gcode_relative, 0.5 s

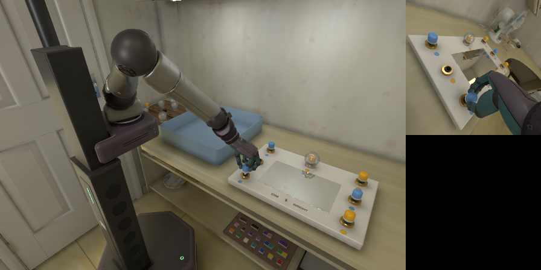R 285 -413 78, -1 2 -100, 46 -89 -2, 17, tips 13 30 124, 24 60 125, 6 63 125, -10 43 56, -22 42 51. Base. Camera -306 -753 606, 63 60 -49, 66 -75 -5

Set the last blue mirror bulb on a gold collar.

G91 G1 X-1.0 Y-1.3 Z-0.7 A-0.5 B-0.1 C-57.0 S2.7
